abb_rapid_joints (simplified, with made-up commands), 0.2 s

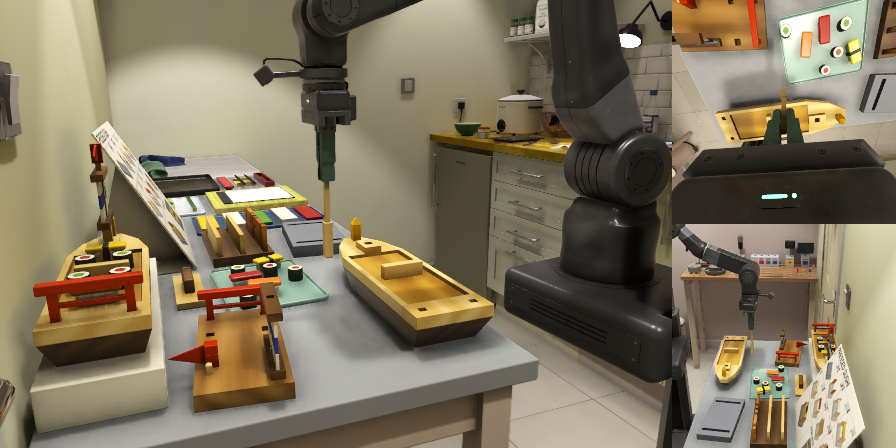R joints -80 27 83 0 70 -1, 204 454 212, 0 1 -100, 99 -16 0, 7. Torso joints 480. Base. Camera -535 784 337, 88 -41 -25, -43 -90 -3
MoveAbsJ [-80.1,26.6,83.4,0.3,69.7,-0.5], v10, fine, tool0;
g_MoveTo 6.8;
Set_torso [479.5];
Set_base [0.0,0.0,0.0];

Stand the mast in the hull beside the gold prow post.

MoveAbsJ [-75.4,22.4,88.5,-0.1,68.9,-6.7], v300, fine, tool0;
g_MoveTo 0.1;
Set_base [-0.2,0.0,0.0];
